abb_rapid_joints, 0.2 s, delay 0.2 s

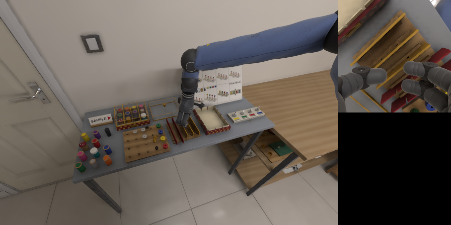R joints 106 25 -113 111 -70 7 18, 690 -49 73, 0 0 -100, -92 39 0, 23, tips 0 -23 159, 15 22 160, -15 22 160. Torso joints 658. Base. Head 4 43. Camera 140 1 659, 72 6 -69, 7 -100 0
MoveAbsJ [105.7,24.7,-112.6,111.0,-70.2,7.3,17.9], vmax, fine, tool0;
g_MoveTo 22.7;
Set_thumb [0.0,-23.2,158.7];
Set_index [15.2,22.2,160.1];
Set_middle [-15.2,21.8,160.0];
Set_torso [658.3];
Set_base [0.0,0.0,0.0];
Set_head [4.2,43.3];

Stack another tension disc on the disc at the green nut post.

MoveAbsJ [104.6,15.9,-109.8,110.6,-70.2,7.5,26.7], vmax, fine, tool0;
g_MoveTo 22.9;
Set_thumb [0.0,-23.1,158.7];
Set_index [15.2,23.2,159.7];
Set_middle [-15.2,21.6,160.1];
Set_torso [657.5];
Set_head [4.1,43.2];
